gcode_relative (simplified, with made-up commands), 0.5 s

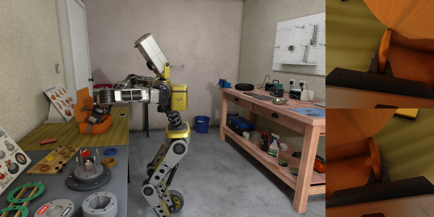R 540 -117 24, 50 0 -87, 0 -100 1, 9. L 537 113 26, 50 0 -87, 0 -100 0, 12. Base. Camera -22 1437 514, 4 -97 -24, -100 -4 -1

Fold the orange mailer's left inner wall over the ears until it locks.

T1 G91 G1 X2.0 Y1.5 Z-8.0 A0.0 B0.0 C0.0 S7.6
T2 G91 G1 X0.4 Y0.2 Z-3.6 A-0.2 B-0.1 C0.2 S6.5
